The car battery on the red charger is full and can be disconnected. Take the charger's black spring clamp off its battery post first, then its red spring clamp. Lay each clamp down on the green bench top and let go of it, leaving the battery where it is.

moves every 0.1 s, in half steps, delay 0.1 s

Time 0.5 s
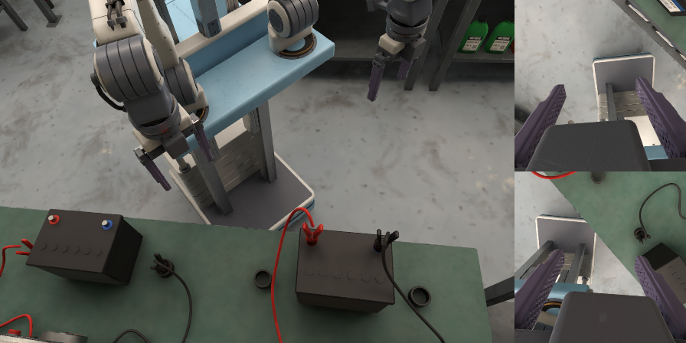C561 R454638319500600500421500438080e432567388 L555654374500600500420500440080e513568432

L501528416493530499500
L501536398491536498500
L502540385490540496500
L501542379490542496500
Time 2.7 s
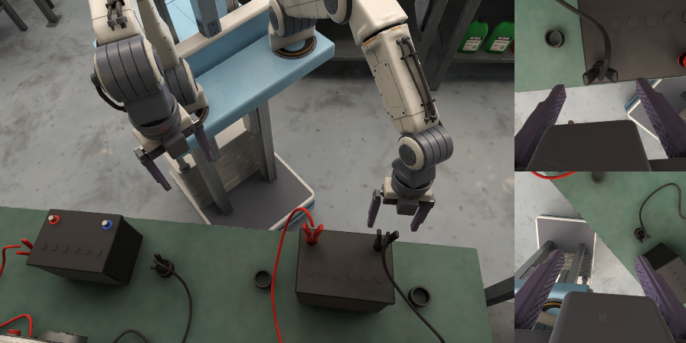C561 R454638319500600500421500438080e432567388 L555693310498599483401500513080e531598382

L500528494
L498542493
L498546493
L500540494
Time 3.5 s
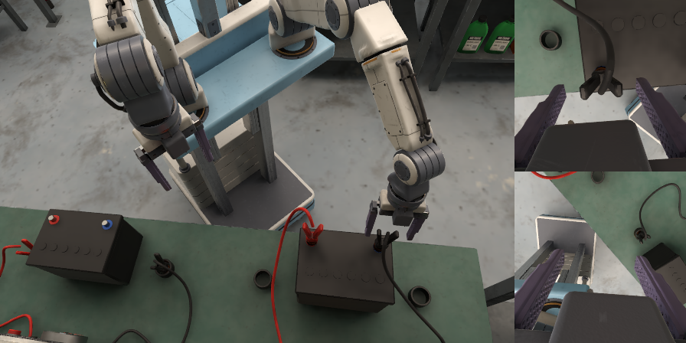C561 R454638319500600500421500438080e432567388 L555703308498599483401500513080e532603378

hold
hold
L500500500500500500460
L500500500500500500460
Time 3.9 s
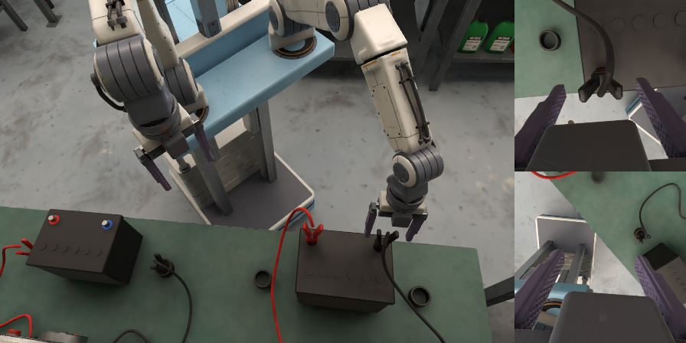C561 R454638319500600500421500438080e432567388 L554704308498599483401500513074e532604378

L500500500500500500460
L502500501500500500490
L502498501500500500490
L502492501500500500490
L500484500
L500474500
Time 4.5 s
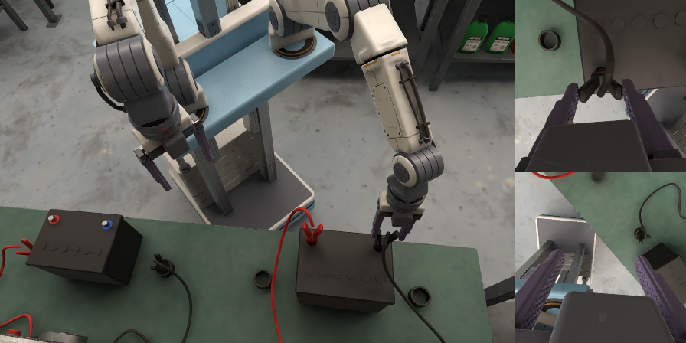C561 R454638319500600500421500438080e432567388 L554704308498598483401500513048e532604378

L500462500
L500456500
L499464502
L499478502
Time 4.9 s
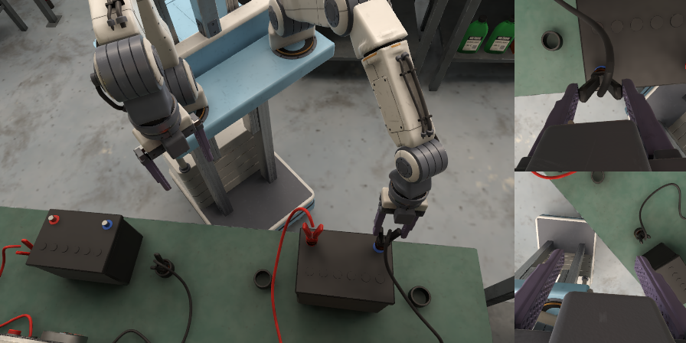C561 R454638319500600500421500438080e432567388 L555699308498599483401500513048e532602379

L499488502
hold
hold
L518502497494502500500
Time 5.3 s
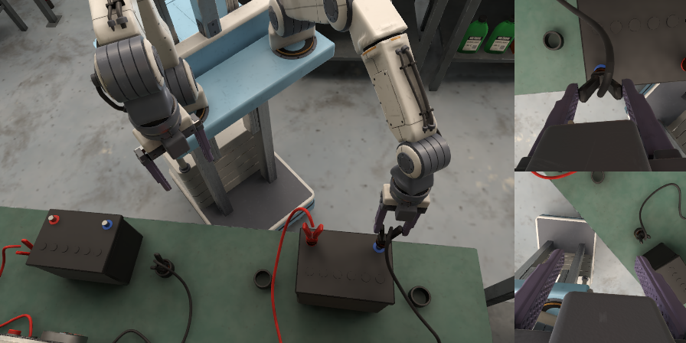C561 R454638319500600500421500438080e432567388 L554696308498599483401500513048e531601380

L541506493487504502500
L567512490480508504500
L584516486475510507500
L594532483469512508500
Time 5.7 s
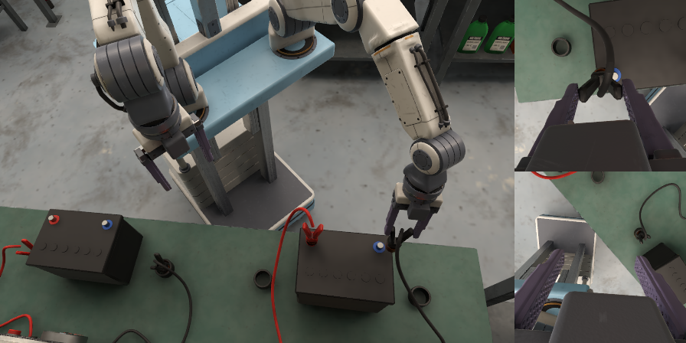C561 R454638319500600500421500438080e432567388 L562697307495597476401499516048e535602381

L598550482464514508500
L581578483462514507500
L558598485464514508500
L529616488467514508500
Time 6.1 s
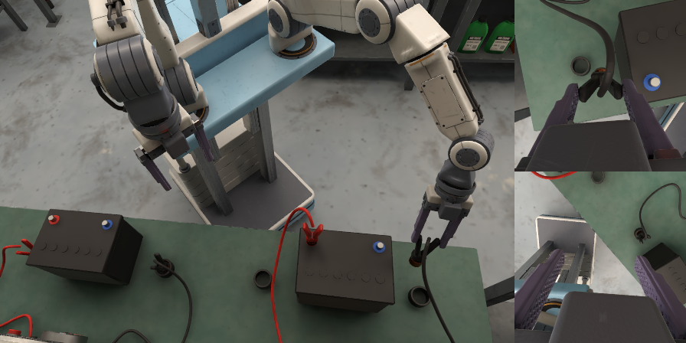C561 R454638319500600500421500438080e432567388 L577707304487589457403498524048e548610382

L509624492468512507500
L497626495471512506500
L492624493472510505500
L492614493478508504500
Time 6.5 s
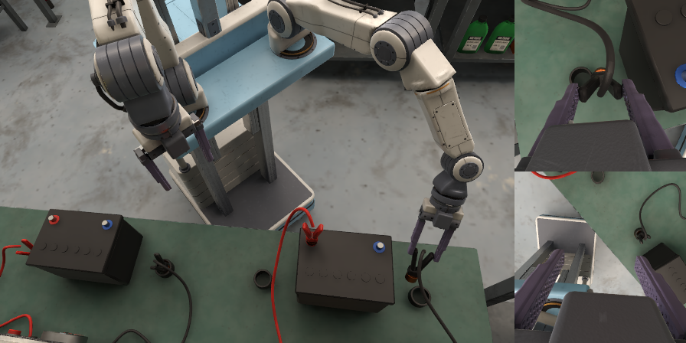C561 R454638319500600500421500438080e432567388 L579729302479579443405498532048e557627381

L494604495482506503500
L497586497487504502500
L502572504
L507556519
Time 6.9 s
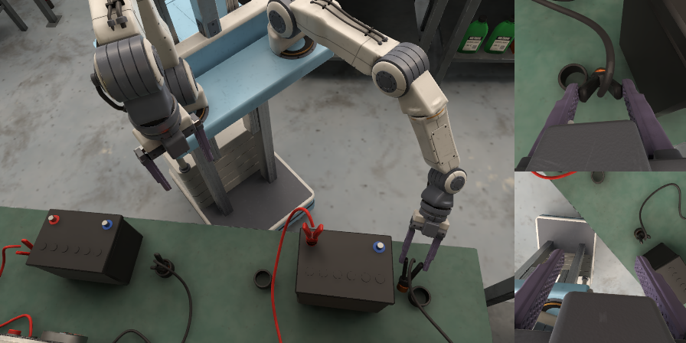C561 R454638319500600500421500438080e432567388 L579747301475572435407500536048e561645380

L511546533
L516544543
L514552544
L513556540
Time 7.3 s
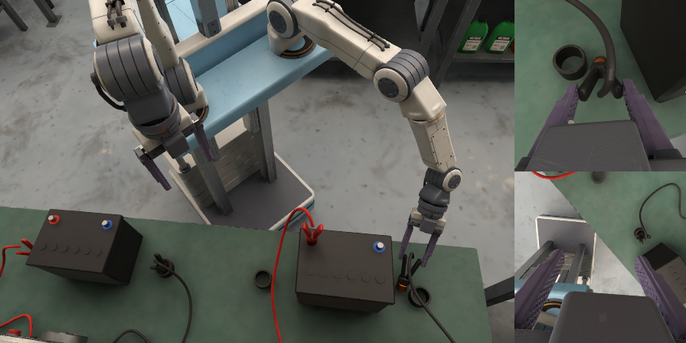C561 R454638319500600500421500438080e432567388 L581755307475571434407500536049e564653382

L511554536
L509552532
L507544525
L506534518
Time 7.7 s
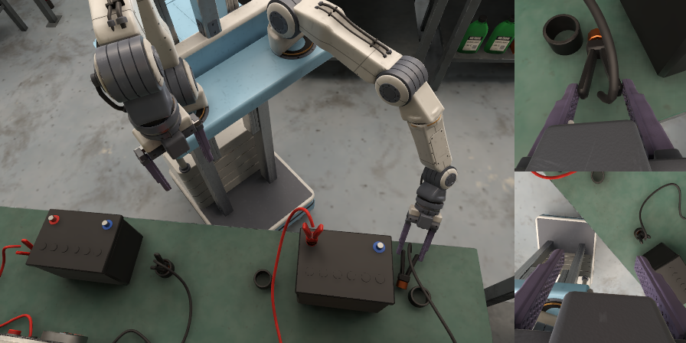C561 R454638319500600500421500438080e432567388 L583764313475571434407500536049e566660386

L504524511
hold
hold
L502502501
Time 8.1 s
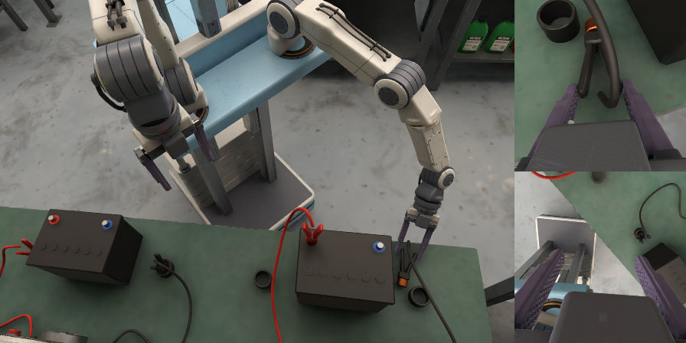C561 R454638319500600500421500438080e432567388 L583768315475571434407500536049e566664387

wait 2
R507506498503504500500 L502502501503500500532
R517514493506506502500
R529526488513512503500
R541536483517516504500 L500498500501500498500
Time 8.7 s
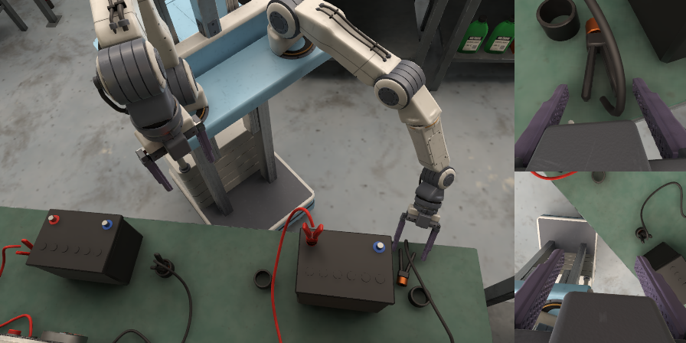C561 R455639318500600501420501440080e433567387 L584768315474571435407500536080e567665387

R555546479522522506500 L502490507
R565554474525526508500 L505478515
R572560472528528508500 L510462528
R576562471530530508500 L514448536
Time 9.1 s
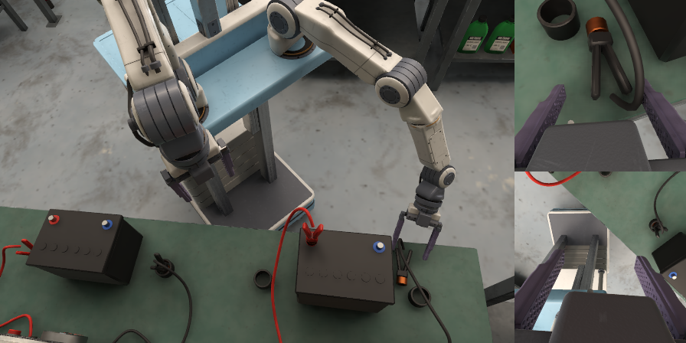C561 R464646315497599514413504450080e439568372 L584767316475572435407500536080e567662387

R577564472530530508500 L516428543
R579564470530530508500 L516412546
R579564470530530508500 L514394542
R579562470530530508500 L512384535
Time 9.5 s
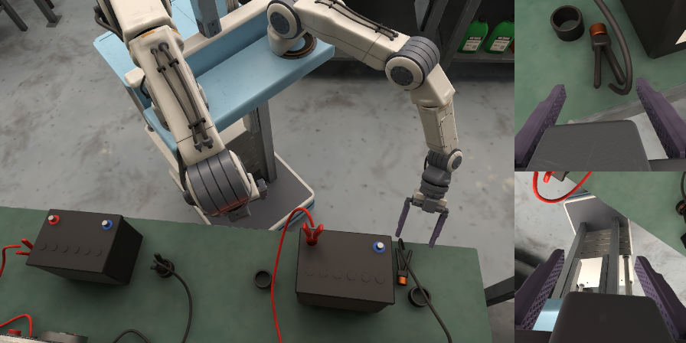C561 R478657309496594533406507468080e450576352 L587755323475572435407500536080e571648390

R579562470530530508500 L509378523
R580562472530532508500 L504378517
R583568474530532508500 L502386513
R581572480529530506500 L502400510
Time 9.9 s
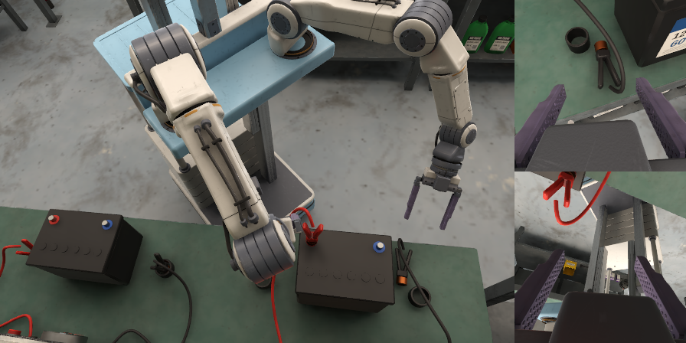C561 R492668304499586551401506488080e460591334 L589734328476572435407501536080e571628395

R579582494529528506500 L502420507
R573586508524526505500 L502440504
R557584523520520504500 L500464503
R541574533511514502500
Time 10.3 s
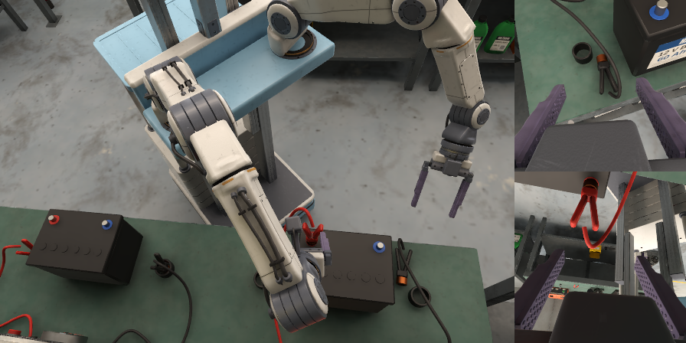C561 R506682302505576565400502506080e469610321 L589719329475572435407500536080e567616398

R522558535507508501500
R513542530
R506522518500502500500
R502508510
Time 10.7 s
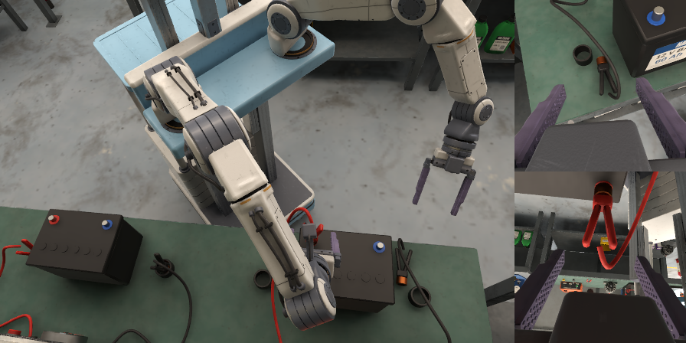C561 R511693308508572569401500512080e472616320 L589717330475572435407500536080e567614398

hold
R500500500
hold
R500502500
R499510510
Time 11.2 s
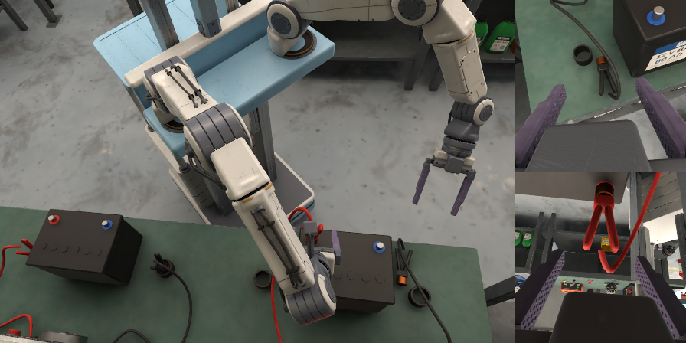C561 R512695309509572569401500513080e473615321 L589717330475572435407500536080e567614398

R501520520
R502528528
R502532531
R502528528
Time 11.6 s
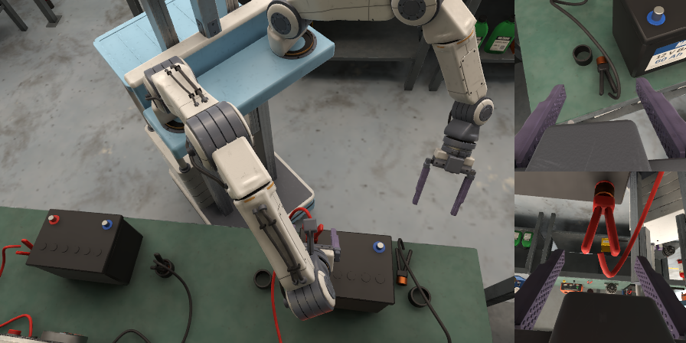C561 R512697311509572569401500513080e473615321 L589717330475572435407500536080e567614398

R503522521
R501514514
R501510511
R500506506
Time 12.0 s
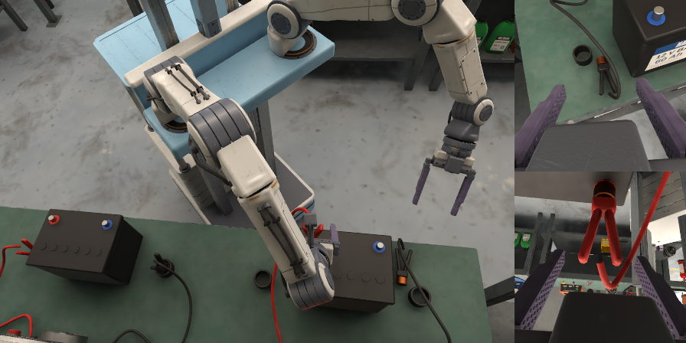C561 R513702316509572569401500513080e474614322 L589717330475572435407500536080e567614398

hold
hold
R500500500500500500460
R500500500500500500460
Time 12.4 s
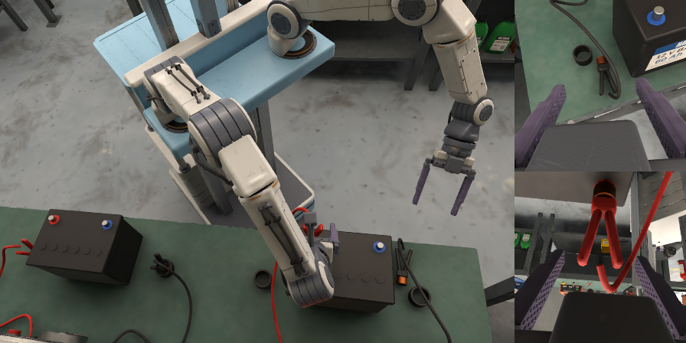C561 R513703316509572569401500513080e474614323 L589717330475572435407500536080e567614398

R500500500500500500460
R500500500500500500460
R500500500500500500490
R500500500500500500490
R500496500500500500490
R500490500
R500480500
R500468500 L500498500
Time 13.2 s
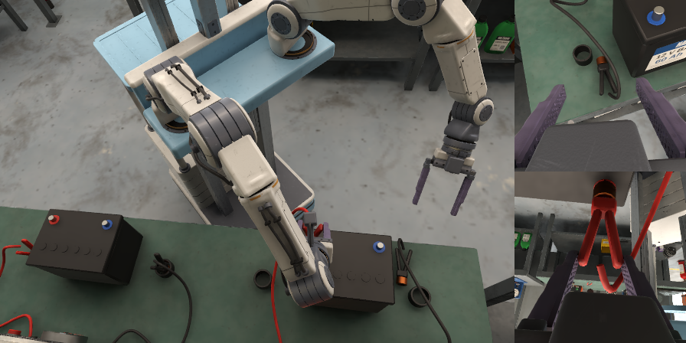C561 R513703316509572569401500513048e474614323 L589717330475572435407500536080e567615398

R500458500
R500460500
R500472500
R499482502
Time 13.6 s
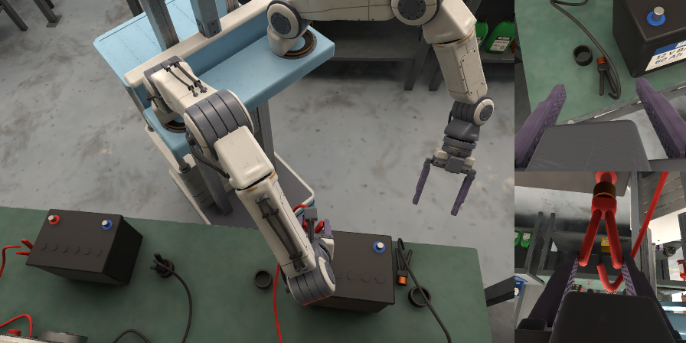C561 R513697316509572569401500512048e474611324 L589717329475572435407500536080e567614398

hold
hold
hold
R485500503500494500500
R466500505499488502500
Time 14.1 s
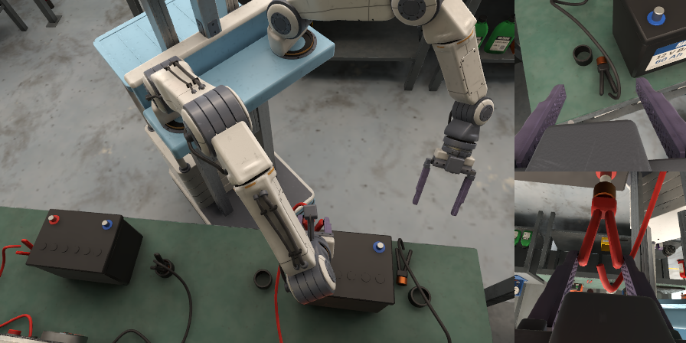C561 R513695316509572569401500512048e473609325 L589717329475572435407500536080e567614398

R441500507495480503500
R424500511492472503500
R406500514492464503500
R395502515490460505500
